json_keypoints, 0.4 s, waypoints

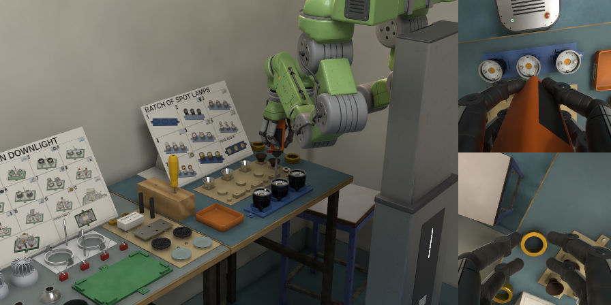R 472 -294 116, 0 0 -100, -50 87 0, 28, tips 18 -22 147, 18 22 146, -18 22 146, -18 -22 146. L 355 19 204, 2 -2 -100, 15 99 -1, 18, tips 21 15 144, 18 -19 145, -18 -17 145, -18 17 145. Base. Camera -807 1560 995, 61 -69 -39, -75 -66 0
{"right": {"points": [471.8, -294.4, 235.8, 483.5, -315.3, 115.8, 459.7, -273.7, 115.9], "thumb": [18.4, -22.0, 146.6], "index": [18.4, 21.9, 146.2], "middle": [-18.4, 22.0, 146.2], "ring": [-18.4, -22.1, 146.2]}, "left": {"points": [352.4, 20.7, 324.2, 357.9, 37.3, 204.0, 352.2, 0.2, 204.5], "thumb": [21.2, 14.9, 144.4], "index": [18.4, -18.6, 145.3], "middle": [-18.4, -16.7, 145.2], "ring": [-18.4, 16.8, 145.1]}, "base": [0.0, 0.0, 0.000]}

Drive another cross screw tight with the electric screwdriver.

{"right": {"points": [471.5, -294.3, 235.7, 483.4, -315.4, 115.7, 459.5, -273.5, 115.7], "thumb": [18.4, -22.2, 146.5], "index": [18.4, 22.3, 146.3], "middle": [-18.4, 22.4, 146.3], "ring": [-18.4, -22.4, 146.3]}, "left": {"points": [346.9, 22.1, 316.1, 351.0, 31.3, 196.0, 347.6, 9.0, 196.3], "thumb": [18.1, -18.1, 124.1], "index": [20.4, 28.8, 112.4], "middle": [-18.4, 27.8, 113.0], "ring": [-18.4, -28.9, 112.2]}}
